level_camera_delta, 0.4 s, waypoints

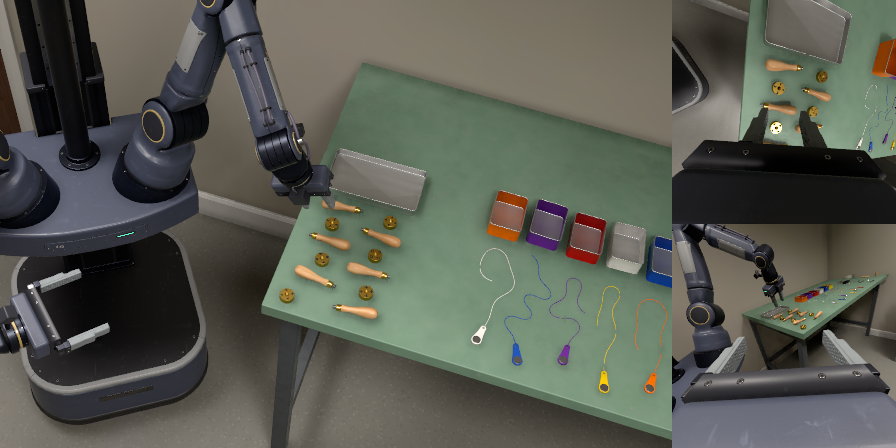R -310 1510 922, 84 7 53, 52 11 -84, 110. L 101 1569 1220, 39 90 17, 91 -35 -21, 44. Camera 1693, 7 80 60, 100 -9 0

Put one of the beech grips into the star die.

R500500500500500500500 L531517469535573476500
